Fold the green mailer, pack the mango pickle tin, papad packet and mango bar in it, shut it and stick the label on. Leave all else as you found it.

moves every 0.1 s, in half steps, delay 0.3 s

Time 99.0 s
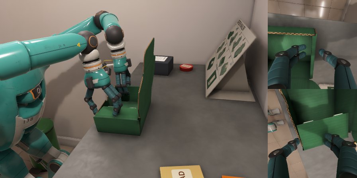C527 R472600407514598488591482463066t500458646i512541647m488541647e416540359 L488603456511599494524503597034t500527645i512475646m488475647e463544531

L529498518457504517500
L525510523465504513500e485528551
L517522516480502506500e489518533
L507530508
L502530501
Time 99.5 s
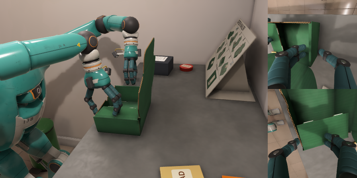C527 R472600407514598488591482463066t500458646i512541647m488541647e416540358 L495597460495589455523545586034t500526645i512475646m488475647e460552548

L503528499
Rm500484500 L503532499
L503538499504500502500i500502501
L501536498
Lm500503501
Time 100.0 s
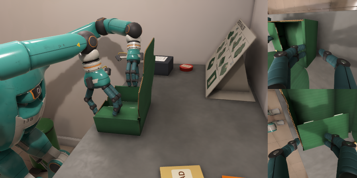C527 R472600407514598488591482463065t500458645i512541647m488541647e416540359 L496601462494586449523551583036t500526645i512473646m488473646e458555553

Li500506500m500505500
Li500507500
Rm500486500 Li500508500m500506500
hold
R500522496t500504500i500501500m500488500 Li500509500m500507500
R498508495t500503500 L501530498
R497488497 Li500510500m500508500
R496472498t500502500i500501500m500489500
